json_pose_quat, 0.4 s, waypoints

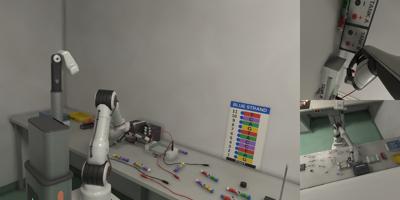R 663 195 86, 54 -72 -44, 80 60 1, 0, tips 25 51 155, 27 78 156, 9 64 89, -14 61 79, -31 59 72. Base. Camera -521 -884 720, 71 68 -21, 70 -71 7
{"arm": {"position": [0.663, 0.195, 0.086], "rotation": [0.475, 0.379, 0.759, -0.234], "gripper": 0.000, "thumb": [0.025, 0.051, 0.155], "index": [0.027, 0.078, 0.156], "middle": [0.009, 0.064, 0.089], "ring": [-0.014, 0.061, 0.079], "little": [-0.031, 0.059, 0.072]}, "base": [0.000, 0.000, 0.000]}

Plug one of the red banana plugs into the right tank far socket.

{"arm": {"position": [0.663, 0.195, 0.084], "thumb": [0.026, 0.058, 0.152], "index": [0.028, 0.073, 0.153], "ring": [-0.015, 0.061, 0.079], "little": [-0.030, 0.059, 0.073]}}
